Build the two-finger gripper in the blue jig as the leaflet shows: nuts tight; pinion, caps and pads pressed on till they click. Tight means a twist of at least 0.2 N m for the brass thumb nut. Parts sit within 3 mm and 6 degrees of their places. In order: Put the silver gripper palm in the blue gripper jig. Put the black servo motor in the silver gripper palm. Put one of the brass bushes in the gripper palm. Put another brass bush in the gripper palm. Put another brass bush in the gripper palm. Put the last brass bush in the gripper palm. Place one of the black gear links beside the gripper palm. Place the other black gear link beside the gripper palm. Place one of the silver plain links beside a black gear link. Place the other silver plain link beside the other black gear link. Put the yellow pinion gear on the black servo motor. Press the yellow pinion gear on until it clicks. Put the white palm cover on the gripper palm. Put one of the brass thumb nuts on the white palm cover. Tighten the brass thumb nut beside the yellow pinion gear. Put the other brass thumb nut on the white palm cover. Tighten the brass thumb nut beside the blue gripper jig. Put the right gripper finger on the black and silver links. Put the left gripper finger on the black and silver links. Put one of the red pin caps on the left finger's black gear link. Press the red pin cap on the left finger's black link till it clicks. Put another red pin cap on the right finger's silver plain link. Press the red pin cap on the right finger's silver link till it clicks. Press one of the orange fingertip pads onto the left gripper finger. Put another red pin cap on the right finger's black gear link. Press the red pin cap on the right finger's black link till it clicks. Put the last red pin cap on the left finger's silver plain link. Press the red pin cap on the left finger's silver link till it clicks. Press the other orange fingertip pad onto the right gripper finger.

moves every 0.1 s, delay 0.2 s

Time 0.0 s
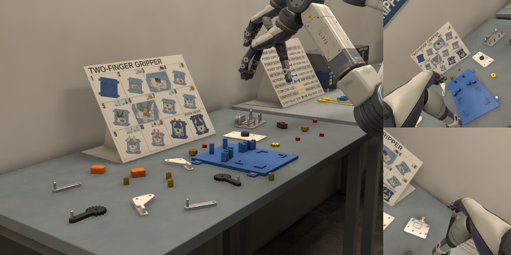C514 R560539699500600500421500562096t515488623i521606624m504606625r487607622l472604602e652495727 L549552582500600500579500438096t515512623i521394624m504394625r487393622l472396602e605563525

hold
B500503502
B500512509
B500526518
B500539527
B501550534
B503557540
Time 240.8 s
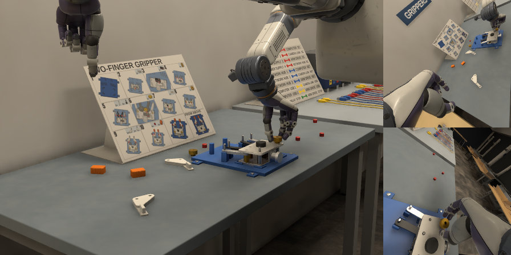C514 R558595592500600500582500557029t515525625i524569626m507569625r490540566l479539560e579502627 L455531474501600501519500402017t515475624i515430626m507456574r490460566l478461559e519493399

R500501500500493500500
hold
hold
hold
Rt500506500i500494500m500495500
R500501500
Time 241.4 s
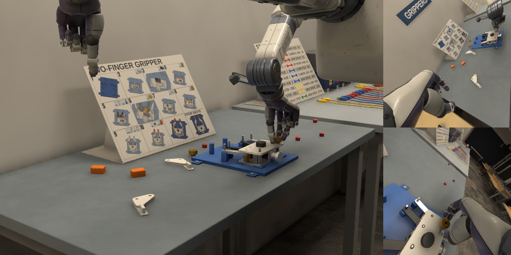C514 R558596592500600500563500578029t515525625i524569626m507569625r490540566l479539560e578502626 L455531474500600501519500402017t515475624i515430626m507456574r490460566l478461559e519493399

Rt500506500i500494500m500495500
Rt500501500i500499500
Rt500506498i499497499m500498499l500500499
Rt500510497i499495498m500496498r500500498l500500498
Rt501514496i499494498m499495498r500500497l501500497
R500500500500502500500r500500497
R500500500500510500500r500500497l501501497
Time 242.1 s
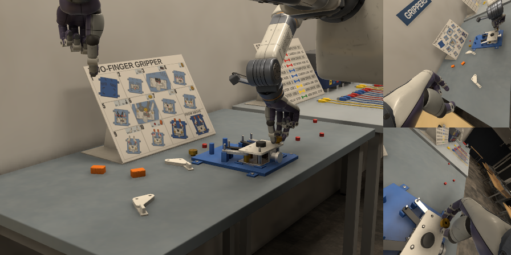C514 R558596592500600500563500577020t515529625i524563625m507564625r490540565l478539559e578502626 L455531474500600501519500402017t515475624i515430626m507456574r490460566l478461559e519493399

R500500500500520500500r500500497
R500500500500534500500t501512497i499494498r500500497l500500498
R500500500500546500500r500501497l500500498
R501500500500555500500
R501500500500560500500r500501498l500501498e525513514
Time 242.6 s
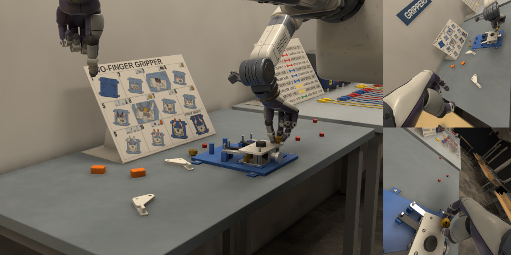C514 R558596592500600500580500560019t514530624i524563625m506564625r490540560l479540555e580505627 L455531474500600501519500402017t515475624i515430626m507456574r490460566l478461559e519493399

R501500500500561500500
R500500500499562500500e537508518
R500500500499562501500r500501499l500501499
R500500499500562501500e547505518
R501500499500561500500
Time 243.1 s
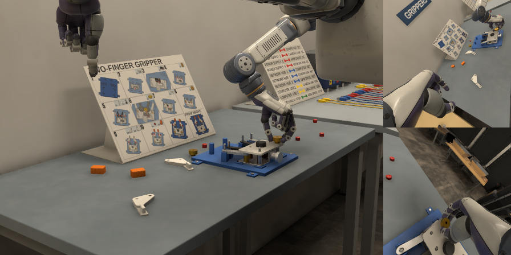C514 R558596592501600501597500477018t514530624i524563625m506564625r490541557l479541552e592511634 L455531474501600501519500402017t515475624i515430626m507456574r490460566l478461559e519493399

R500500499500562500500t503511497r499501499e553501514
R500500500500563500500
R500500500500561501500e554496508
R500500500500559501500
R500501500500557501500e540486503
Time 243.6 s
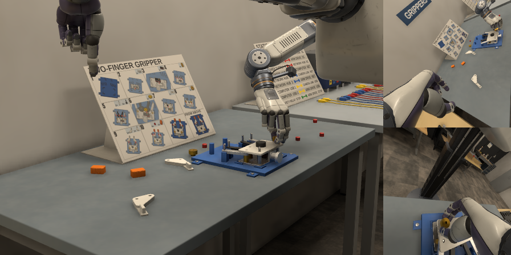C514 R558596592501600501519500402018t515530625i524563625m506564625r490543556l478542551e616512642 L455530474500600501519500402017t515475624i515430626m507456574r490460566l478461559e519493399

R500501500500550501500
R500500500500540501500
R499500499500534500500e519500499
R499500499499533500500
R500500499499534500500
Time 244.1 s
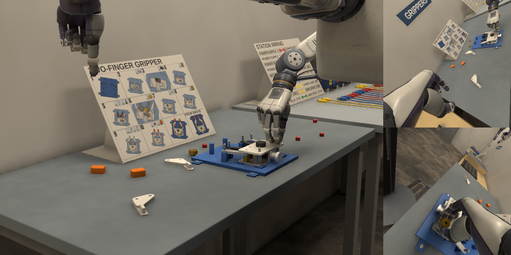C514 R558596592500600501437501422018t515530624i524563625m506564625r490543556l478542551e634507643 L455530474500600501519501402017t515475624i515430626m507456574r490460566l478461559e519493399

R500500499500534500500
R499501500501536500500
R499501500501539500500
R499501500501547500500
R499501501501554500500
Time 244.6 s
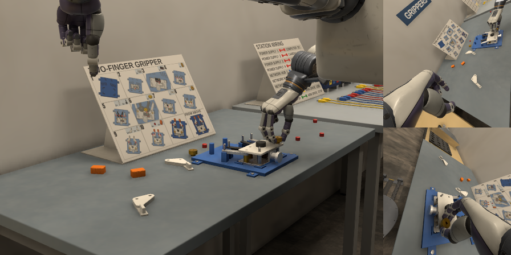C514 R558596592501600500406501467018t514530624i524563625m506563625r490543556l478542551e645516640 L455530474500600501519500402017t515475624i515430626m507456574r490460566l478461559e519493399

R499500501501560501500e482548484
R499500501501563501500
R499501501501563500500e456553477
R499501500500558499500
R500500500501544499500
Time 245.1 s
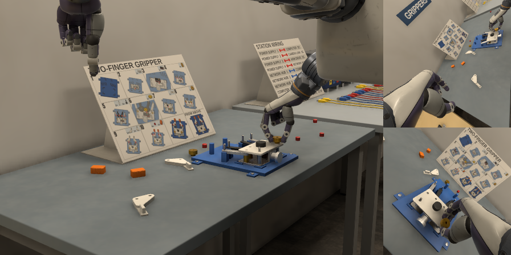C514 R558596592500600500414500552018t515530624i524563625m506563625r490543556l478542551e643537633 L455530474500600501519500402017t515475624i515430626m507456574r490460566l478461559e519493399

R500500500501529499500
R500500500501520499500e482515488
R500501500500518498500e476501499
R499501498499517499500e460476515
R499500499500517499500e448455525
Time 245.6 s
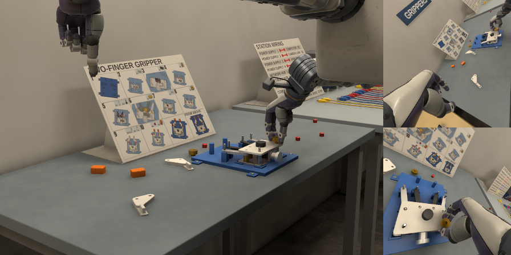C514 R558596592499600500465500594018t514530624i524563625m506564625r490543556l478542551e629553624 L455531474500600500519500402017t515475624i515430626m507456574r490460566l478461559e519493399

R500500500500520499500e445450522
R501500501500531498500e441452512
R501500501500540498500e445460503
R500500501500540498500e458472497
R500500501500533499500e476486496
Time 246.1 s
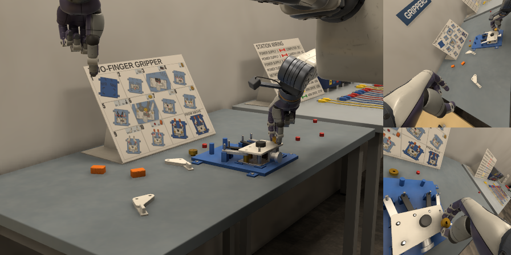C514 R558596591499600500493500600018t514531624i524563625m506564625r490543556l478542551e607537631 L455530474500600500519500402017t515475624i515430626m507456574r490460566l478461559e519493399

R501500501500520499500
hold
hold
hold
hold
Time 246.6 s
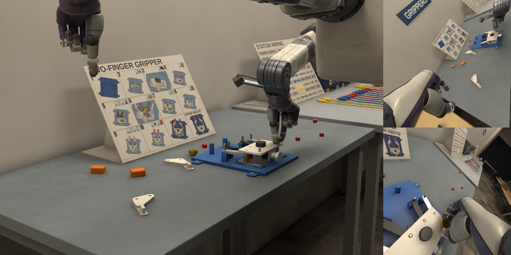C514 R558596592500600500542500591018t515530624i524563625m506564625r490543556l478542551e595530630 L455531474500600500519500402017t515475624i515430626m507456574r490460566l478461559e519493399

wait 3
Rt501506498i499496499m500497499
Rt500501500i500499500m500499500
Rt500498500i500502500m500502500
Rt500496500i500504500m500504500
Rt500496500i500505500m500505500
Ri500503500m500503500r500500501
Rr500498503l500498504
Rr500498506l500499503
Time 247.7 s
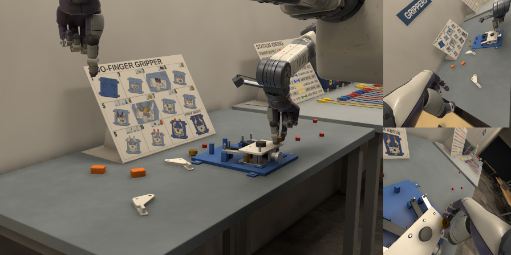C514 R558596592500600500542500591027t514526624i524567625m506568625r490543556l478542551e595530630 L455530474500600501519500402017t515475624i515430626m507456574r490460566l478461559e519493399

Ri500501500r500500504l501499505
Rm501501500r500500503l501499504
R500499500500496500500r500500502l501499504
R500498500500487500500r500500502l500500502
R500498500500475500500r500500502l500500502e499483507
